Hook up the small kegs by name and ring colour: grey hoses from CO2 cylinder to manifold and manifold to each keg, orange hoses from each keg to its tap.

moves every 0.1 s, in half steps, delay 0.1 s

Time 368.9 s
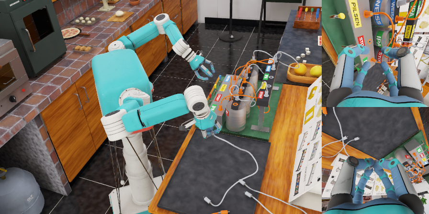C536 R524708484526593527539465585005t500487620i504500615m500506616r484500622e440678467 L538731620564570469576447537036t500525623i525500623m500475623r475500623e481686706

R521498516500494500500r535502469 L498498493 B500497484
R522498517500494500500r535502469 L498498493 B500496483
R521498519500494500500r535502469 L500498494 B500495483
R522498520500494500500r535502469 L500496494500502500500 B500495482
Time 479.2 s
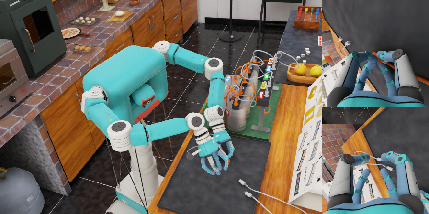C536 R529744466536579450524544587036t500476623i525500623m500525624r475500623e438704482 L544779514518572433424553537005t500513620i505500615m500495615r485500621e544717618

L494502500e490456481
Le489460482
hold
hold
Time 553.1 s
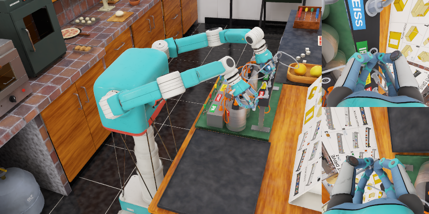C536 R575720534550576457505547588005t500486621i505500617m500504616r486500622e489672516 L613727607539591484587470538001t500508620i502500617m500494617r482500623e553700672

Rt502525482r529492477 L500510500
Rt502525482r529492478 L499514501
Rt502525482r529492478 L499518501
Rt502525482r529492478 L500522500
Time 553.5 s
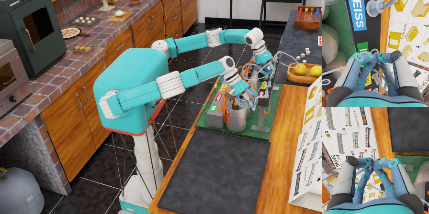C536 R575720534550575457505547588005t500486621i505500617m500504616r486500622e489672516 L613728607539590484587469539001t500508619i502500617m500494617r482500623e553701673

Rt502525482r529492477
Rt502525482r529492478
Rt502525482r529492478
Rt502525482r529492478
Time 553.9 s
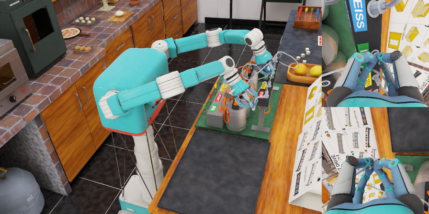C536 R574720534550575457505547588005t500486621i505500617m500504616r486500622e489672516 L613728607540590484587469539001t500508619i502500617m500494617r482500623e553701673

Rt502525482r529492478
Rt502525482r529492478 L501522499
Rt502525482r529492478 L501528499
Rt502525482r529492478 L501532499
Rt502525482r529492478 L503538497
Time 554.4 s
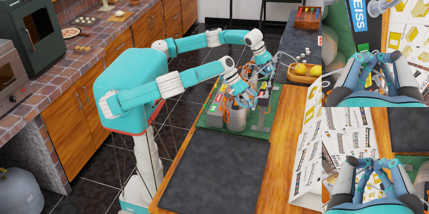C536 R574720534550575457505547588005t500486621i505500617m500504616r486500622e490672516 L614730607540590483587468539001t500508619i502500617m500494617r482500623e553702674

Rt502525482r529492478 L501536496
Rt502525482r529492478 L502540494
Rt502525482r529492478
Rt502525482r529492478 L502536494
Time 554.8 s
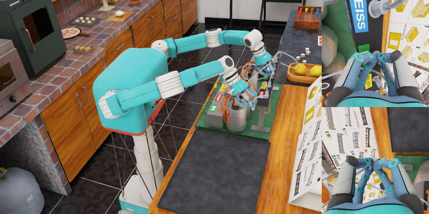C536 R574720534550575457505547588005t500486621i505500617m500504616r486500622e490672516 L614730607541590483586468539001t500508619i502500617m500494617r482500623e553702674

Rt502525482r529492478 L501522496
Rt502525482r529492478 L500510497
Rt502525482r529492478 L498502496
Rt502525482r529492478 L498498496
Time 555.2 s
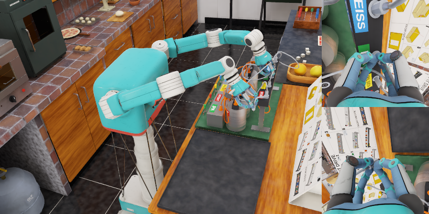C536 R575720534550576457505547588005t500486621i505500617m500504616r486500622e490672516 L614730607539590484587469539001t500508619i502500617m500494617r482500623e553702674

Rt502525482r529492478 L497498497
Rt502525482r529492478
Rt502525482r529492478 L497498497
Rt502525482r529492478
Rt502525482r529492478
Rt502525482r529492478
Rt502525482r529492478 Lt500474477i471500468m500533466r545500455
Rt502525482r529492478 Lt500484487i482500483m500522482r535500472
Rt502525482r529492478 Lt500503500i506500501m500498500r511500493
Rt502525482r528491478 Lt500515503i521500506m500482505r494500499
Rt502525482r528491478 L497498497t500517504i522500506m500482505r493500500
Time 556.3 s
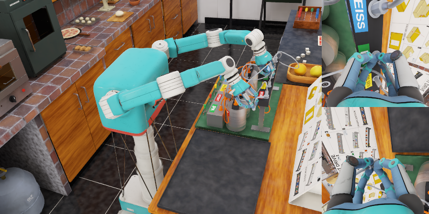C536 R575720534550576457505547588005t500486621i505500617m500504616r486500622e489672516 L614729607539591484587470539006t500511620i504500617m500492618r481500623e553701673

Rt502525482r528491478 Lt500517504r493500500
Rt502525482r529491478 Lt500508502r495500501
Rt502525482r529491478 Lt500501500r498500500
Rt502525482r529491478 L499496501t500498500i502500501m500497501r500500501
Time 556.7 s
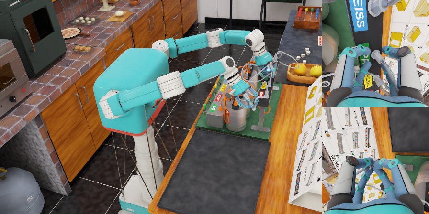C536 R575720534550576457505546588005t500486621i505500617m500504616r486500622e489672516 L613729607539591484587470538037t500527624i524500623m500477622r474500623e553701673

Rt502525482r529491478 L499494501
Rt502525482r528491478 Lt500498500
Rt502525482r528491478 L499494501m500498501r501500500
Rt502525482r528491478 L495486503m500499501
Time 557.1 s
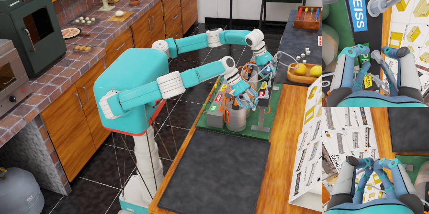C536 R575720534550576457505546588005t500486621i505500617m500504616r486500622e489672516 L614729607539591484587470538036t500525623i525500623m500475623r475500624e553701673

Rt502525482r528491478 L485468505
Rt502525482r528491478 L474446509m500501500
Rt502525482r528491478 L462420512
Rt502525482r528491478 L456402517
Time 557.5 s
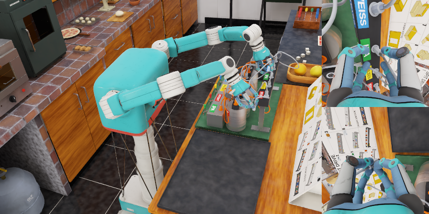C536 R575720534550576457505546588005t500486621i505500617m500504616r486500622e489672516 L610721608539591484587470538036t500525623i525500623m500475624r475500623e552698674

Rt502525482r528491478 L454396518
Rt502525482r528491478 L458404517
Rt502525482r528491478 L467426513
Rt502525482r528491478 L478448510
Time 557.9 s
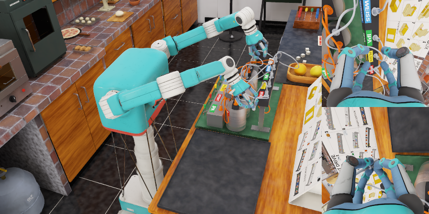C536 R575720534550576457505546588005t500486621i505500617m500504616r486500622e489672516 L600699612539591484587469538036t500525623i525500623m500475624r475500623e549686676

Rt502525482r528491478 L489474506
Rt502525482r528491478
Rt502525482r528491478 L499498501
Rt502525482r528491478
R495490506503498500500t502525482r528491478 L497496500
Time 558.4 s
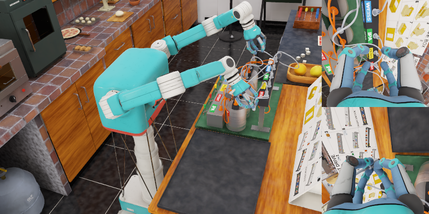C536 R575720534550576457505546588005t500486621i505500617m500504616r486500622e490672516 L599696613539591484587470538036t500525623i525500623m500475624r475500623e549685676

R487474526511494502500t502525482r528491478
R480456547522490506500t502525482r528491478
R474442562530484508500t502525482r528491478
R470434573536482508500t502525482r528491478
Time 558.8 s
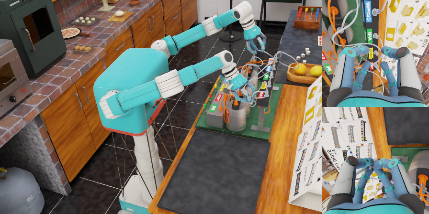C536 R572714541550581469499536593005t500486621i505500617m500504616r486500622e488670515 L599695613539591484587470538036t500525623i525500623m500475624r475500623e549685676

R470434573536482508500t502525482r528491478
R471440565533482508500t502525482r528491478
R478452552527486505500t502525482r528491478
R484466536519490503500t502525482r528491478
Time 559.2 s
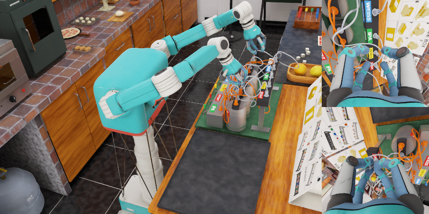C536 R566700558547588501483508598005t500486621i505500617m500504616r486500622e486667513 L599695613539591484587469538036t500525623i525500623m500475624r475500623e549685676

R491482519509496502500t502525482r528491478
Rt502525482r528491478
R499496501t502525482r528491478
Rt502525482r528491478
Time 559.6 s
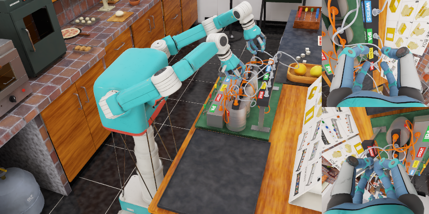C536 R565698560546589505481504598005t500486621i505500617m500504616r486500622e486667514 L599695613539591484587470538036t500525623i525500623m500475624r475500623e549685676

Rt502525482r528491478 B500500502
Rt502525482r528491478 B498500510
Rt502525482r528491478 B495500524
R495496506t502525482r528491478 L495496506 B492500538
Rt502525482r528491478 B490501550
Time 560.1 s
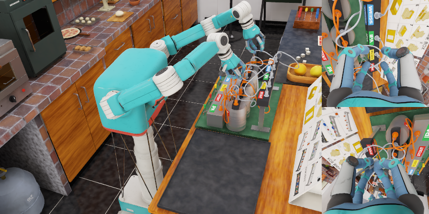C536 R565699566545589507477504597005t500486621i505500617m500504616r486500622e489666517 L597696620539591486585469542036t500525623i525500623m500475624r475500623e542685683

Rt502525482r528491478 B488503560
Rt502525482r528491478 L501498501500498500500 B486505569
R503500500t502525482r528491478 B485506577
R500498503500498500500t502525482r528491478 L497496503 B486508583
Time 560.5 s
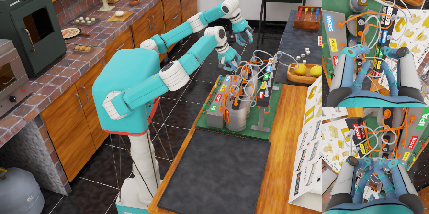C536 R564698586544589514462504592005t500486621i505500617m500504616r486500622e497667526 L586695645541591493577469556036t500525623i525500623m500475624r475500623e522685699

Rt502525482r528491478 B486510585
Rt502525482r528491478 B487512582
Rt502525482r528491478 B490514577
Rt502525482r528491478 B493516566
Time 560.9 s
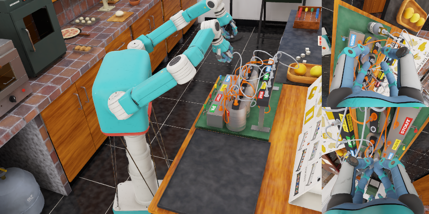C536 R559698607541589521447505584005t500486621i505500617m500504616r486500622e502667535 L572695668542591499567469567036t500525623i525500623m500475624r475500623e503685710

Rt502525482r528491478 B496518550
Rt502525482r528491478 L503500497 B499520534
R500498497t502525482r528491478
Rt502525482r528491478 L501498496
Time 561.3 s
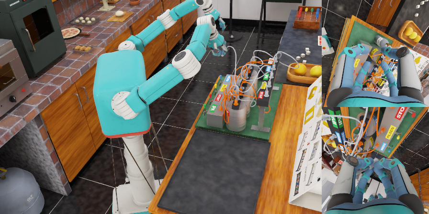C536 R555699623537589526436504577005t500486621i505500617m500504616r486500622e508667545 L560695686542591505558469576036t500525623i525500623m500475624r475500623e485685717

R497496497t502525482r528491478
R494494498t502525482r528491478
Rt502525482r528491478 L497496500
Rt502525482r528491478 L500498500500502500500
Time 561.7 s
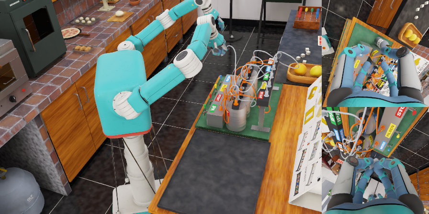C536 R555698623537589527435504576005t500486621i505500617m500504616r486500622e508667544 L559695686542591505557469576036t500525623i525500623m500475624r475500623e485685717

Rt502525482r528491478
Rt502525482r528491478
Rt502525482r528491478
Rt502525482r528491478 B500500500
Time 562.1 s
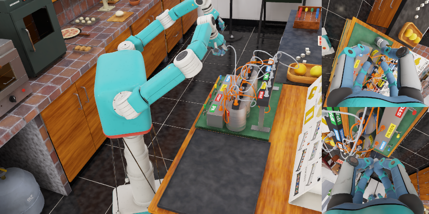C536 R555698623537589526435504576005t500486621i505500617m500504616r486500622e508667544 L559695686542591505558469576036t500525623i525500623m500475624r475500623e485685717

R508506491496504496500t502525482r528491478
R518522476487508488500t502525482r528491478
R540538461478514480500t502525482r528491478
R555552450473520476500t502525482r528491478
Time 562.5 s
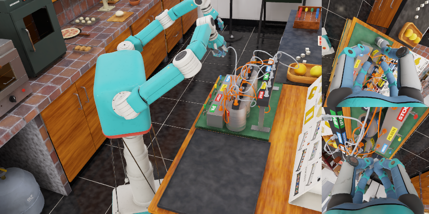C536 R558702620544588519439514578005t500486621i505500617m500504616r486500622e508667544 L559695686542591505558469576036t500525623i525500623m500475624r475500623e485685717

R559558445471522472500t502525482r528491478
R556562446470520471500t502525482r528491478
R547570456476516479500t502525482r528491478
R535576472487510488500t502525482r528491478
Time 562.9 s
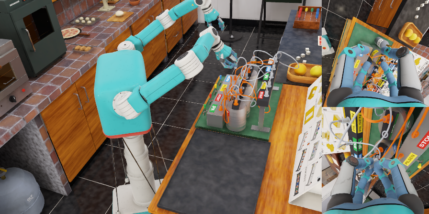C536 R571714609560580495455538581005t500486621i505500617m500504616r486500622e509669546 L559695686542591505558469576036t500525623i525500623m500475624r475500623e485685717

R520568486493504493500t502525482r528491478
R510552495t502525482r528491478
R501530499t502525482r528491478
R499510499t502525482r528491478
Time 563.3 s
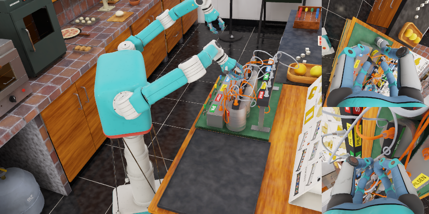C536 R577729605564575486462547580005t500486621i505500617m500504616r486500622e512676548 L560696686541591505558469576036t500525623i525500623m500475624r475500623e485685717

Rt502525482r528491478
Rt502525482r528491478
Rt502525482r528491478
Rt502525482r528491478
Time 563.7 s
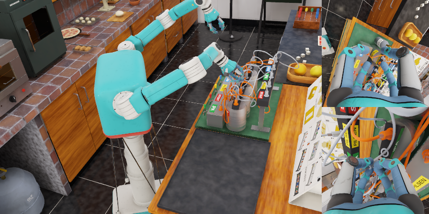C536 R577730605564576486462547580005t500486621i505500617m500504616r486500622e513677548 L559695686542591505558469576036t500525623i525500623m500475624r475500623e485685717

R498498496504502498500t502525482r528491478
R502500480514502491500t502525482r528491478
R504506469520500483500t502525482r528491478
R501514474515500489500t502525482r528491478
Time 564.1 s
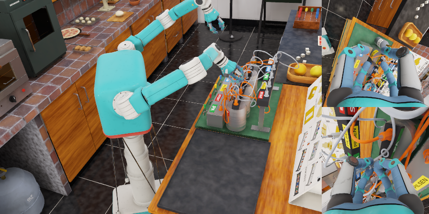C536 R577731603566574489464544582005t500486621i505500617m500504616r486500622e513676544 L559696686541591505558469576036t500525623i525500623m500475624r475500623e485685717

R497520492t502525482r528491478
R496514504t502525482r528491478
R493506507t500523484i478500482m500478482r534500473
R487500512
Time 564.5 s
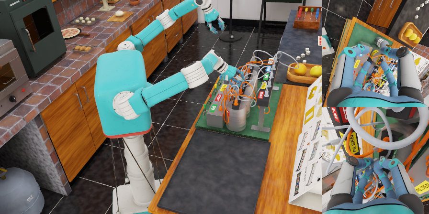C536 R578735601570571494466541585005t500486621i505500617m500504616r486500622e514678540 L560696686541591505558469576036t500525623i525500623m500475624r475500623e485685717

R480498520
R476498527
R479496524
R485496514t500524484
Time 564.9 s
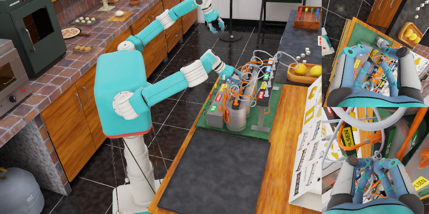C536 R574735605570571494466541585005t500486621i505500617m500504616r486500622e514677542 L559695686542591505558469576036t500525623i525500623m500475624r475500623e485685717

R496494502
R508488488
R517480481497500500500e497490492
R519476490488500508500
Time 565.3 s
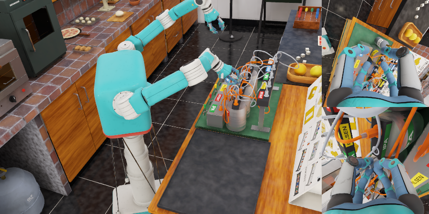C536 R574733605570571494466541585005t500485621i505500617m500504616r486500622e513676542 L559696686541591505558469576036t500525623i525500623m500475624r475500623e485685717

R514476505481500515500
R508484509485498511500
R500494503
hold
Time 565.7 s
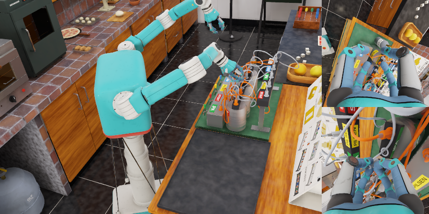C536 R577730605564575487462547580005t500485621i505500617m500504616r486500622e513677548 L559696686541591505558469576036t500525623i525500623m500475624r475500623e485685717

hold
hold
R491504495501500501500
R484510488500500503500
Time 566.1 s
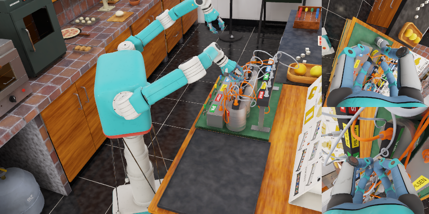C536 R577730605564575487462547580005t500485621i505500617m500504616r486500622e513676547 L559696686541591505558469576036t500525623i525500623m500475624r475500623e485685717

R487514488
R494514495
R499510499
R503504497
